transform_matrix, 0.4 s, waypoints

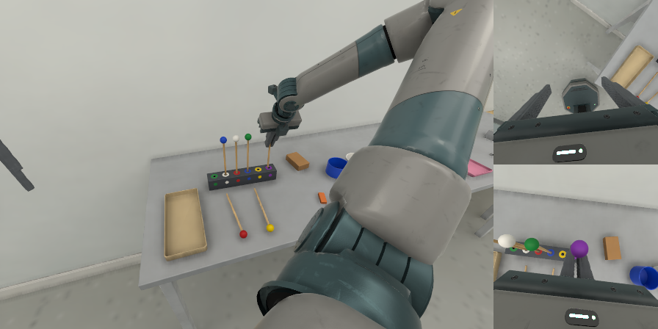R 417 -689 168, 37 -33 -87, -66 -75 0, 6. L 603 -12 322, 0 0 -100, 0 -100 0, 128. Camera 103 -75 581, 45 -66 -60, -83 -56 0
right matrix: 0.648 -0.664 0.374 0.417 -0.576 -0.748 -0.329 -0.689 0.498 -0.002 -0.867 0.168; gripper: 0.006
left matrix: 1.000 0.000 -0.003 0.603 0.000 -1.000 0.001 -0.012 -0.003 -0.001 -1.000 0.322; gripper: 0.128

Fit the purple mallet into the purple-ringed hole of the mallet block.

right matrix: 0.652 -0.660 0.373 0.417 -0.573 -0.751 -0.328 -0.692 0.496 0.000 -0.868 0.158; gripper: 0.000
left matrix: 1.000 0.000 -0.002 0.602 0.000 -1.000 0.001 -0.012 -0.002 -0.001 -1.000 0.322
